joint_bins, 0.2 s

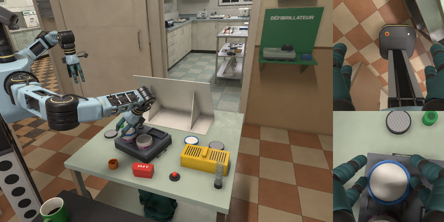R joints 85 79 -94 90 124 -90 -16, 401 -351 105, -24 54 -81, 91 41 0, 58, tips 18 -37 131, 19 37 131, -19 40 131, -19 -40 131. L joints 112 44 -86 126 -66 96 -6, 331 107 248, 0 0 -100, 0 -100 0, 112, tips 19 66 131, 19 -66 131, -19 -66 131, -19 66 131. Torso joints 707. Base. Camera 91 -1162 632, 49 73 -47, 82 -58 -5

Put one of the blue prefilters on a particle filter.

128 128 128 128 128 128 128 193 128 120 128 128 136 128 128 137 131 128 118 131 128 128 128 128 128 128 128 255 128 128 128 128 128 128 128 128 128 128 128 128 128 128 128 128
